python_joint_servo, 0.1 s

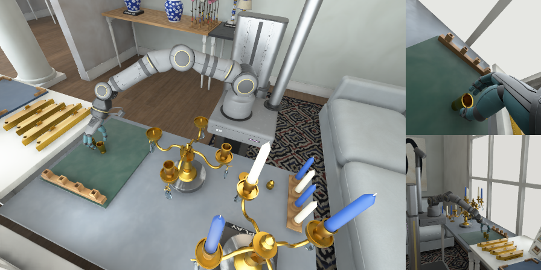R joints 71 65 18 55 19 38 -64, 419 -488 59, 0 0 -100, 97 -26 0, 39, tips 12 14 104, 20 65 105, 5 65 105. Torso joints 526. Base. Camera 791 60 656, -69 -20 -70, -34 94 7
arm.servo_j([1.236, 1.141, 0.316, 0.964, 0.339, 0.663, -1.125])
arm.gripper.move(0.039)
arm.move_thumb(0.012, 0.014, 0.104)
arm.move_index(0.020, 0.065, 0.105)
arm.move_middle(0.005, 0.065, 0.105)
torso.move(0.526)
base.move(0.000, 0.000, 0.000)

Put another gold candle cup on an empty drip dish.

arm.servo_j([1.237, 1.175, 0.319, 0.950, 0.340, 0.648, -1.140])
arm.move_middle(0.005, 0.066, 0.105)
